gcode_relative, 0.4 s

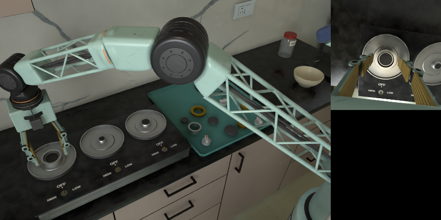R 677 748 974, 0 0 -100, 0 -100 0, 87. Camera -103 714 1737, 66 -37 -65, -50 -87 -1

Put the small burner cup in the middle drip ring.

G91 G1 X-0.3 Y-60.4 Z31.0 A0.0 B-0.2 C-4.4 S69.9
